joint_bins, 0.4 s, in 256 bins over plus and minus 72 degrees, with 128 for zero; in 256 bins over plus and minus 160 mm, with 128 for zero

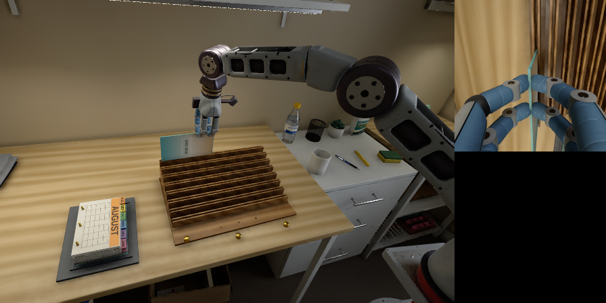R joints 42 54 49 -3 69 -142, 864 -529 997, 8 -14 -99, -19 97 -16, 0, tips 19 -6 146, 18 7 146, -18 7 146, -18 -6 146. Torso joints 387. Base. Camera 950 209 1458, -19 -79 -58, -98 16 10

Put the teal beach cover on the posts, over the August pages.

128 127 126 128 130 128 0 128 130 126 128 126 125 128 126 125 128 130 125 128 128 128 128
